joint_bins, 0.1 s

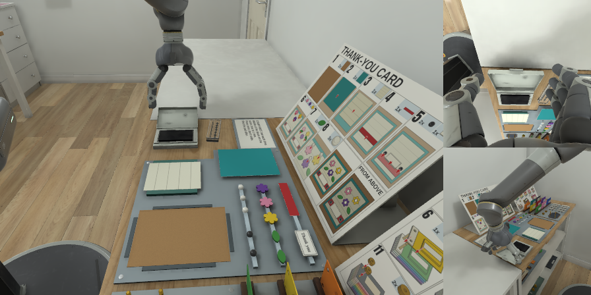R joints -23 34 -6 95 -27 68 25, 597 120 59, -6 -21 -98, 93 -37 2, 136, tips 0 -81 176, 30 78 178, 0 78 178, -30 78 178. Torso joints 685. Base. Camera 373 -653 436, 37 73 -57, 90 -43 2

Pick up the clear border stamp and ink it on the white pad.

128 128 128 128 128 128 128 229 128 128 128 128 128 128 128 128 128 128 128 128 128 128 128 128
